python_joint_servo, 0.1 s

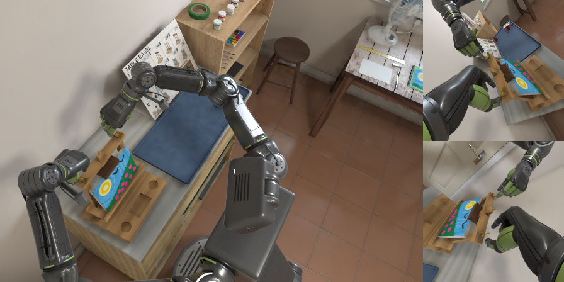R joints 109 29 -77 75 115 -72 -42, 546 -50 378, 29 7 -95, 4 100 8, 15, tips 15 26 124, 15 68 125, 7 43 74, -10 40 66, -22 39 59. L joints 110 38 -79 75 120 -81 -47, 533 136 375, 21 -2 -98, -7 100 -3, 15, tips 16 -26 124, 15 -68 126, 6 -43 73, -10 -41 66, -21 -39 59. Torso joints 421. Base. Camera 49 358 1276, 19 -51 -84, -87 -49 10
right.servo_j([1.895, 0.513, -1.351, 1.306, 2.003, -1.260, -0.733])
right.gripper.move(0.015)
right.move_thumb(0.015, 0.026, 0.124)
right.move_index(0.015, 0.068, 0.125)
right.move_middle(0.007, 0.043, 0.074)
right.move_ring(-0.010, 0.040, 0.066)
right.move_little(-0.022, 0.039, 0.059)
left.servo_j([1.922, 0.662, -1.377, 1.302, 2.087, -1.408, -0.812])
left.gripper.move(0.015)
left.move_thumb(0.016, -0.026, 0.124)
left.move_index(0.015, -0.068, 0.126)
left.move_middle(0.006, -0.043, 0.073)
left.move_ring(-0.010, -0.041, 0.066)
left.move_little(-0.021, -0.039, 0.059)
torso.move(0.421)
base.move(0.000, 0.000, 0.000)

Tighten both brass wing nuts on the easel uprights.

right.servo_j([1.896, 0.513, -1.352, 1.307, 2.002, -1.260, -0.731])
right.gripper.move(0.016)
right.move_thumb(0.015, 0.025, 0.124)
right.move_index(0.015, 0.068, 0.126)
right.move_middle(0.006, 0.043, 0.074)
right.move_little(-0.021, 0.039, 0.059)
left.servo_j([1.955, 0.655, -1.425, 1.329, 2.023, -1.387, -0.586])
left.move_thumb(0.016, -0.025, 0.124)
left.move_index(0.015, -0.068, 0.125)
left.move_middle(0.006, -0.043, 0.074)
